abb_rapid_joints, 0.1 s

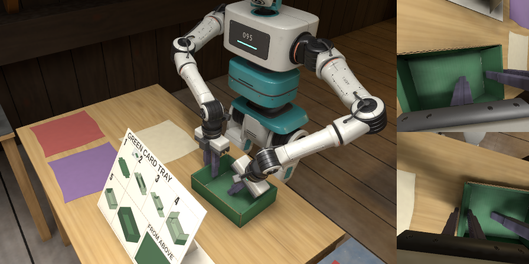R joints 83 -16 -108 60 -87 72 -107, 424 141 36, 0 1 -100, -5 100 1, 27. L joints 75 66 -105 98 -69 48 20, 420 250 16, 3 -50 -86, 4 -86 50, 0. Torso joints 395. Base. Camera 1053 871 920, -50 -64 -59, -79 62 0
T_ROB_R: MoveAbsJ [83.5,-16.0,-107.7,60.1,-87.2,72.4,-106.6], vmax, fine, tool0;
T_ROB_R: g_MoveTo 26.9;
T_ROB_L: MoveAbsJ [75.2,66.3,-104.9,98.2,-68.9,47.7,19.7], vmax, fine, tool0;
T_ROB_L: g_MoveTo 0.0;
Set_torso [395.0];
Set_base [0.0,0.0,0.0];

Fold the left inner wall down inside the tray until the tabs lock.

T_ROB_R: MoveAbsJ [83.3,-15.9,-107.8,59.7,-87.2,72.3,-107.0], vmax, fine, tool0;
T_ROB_R: g_MoveTo 26.4;
T_ROB_L: MoveAbsJ [74.0,65.1,-105.4,97.3,-69.0,46.7,19.4], vmax, fine, tool0;
T_ROB_L: g_MoveTo 0.2;
Set_torso [394.2];
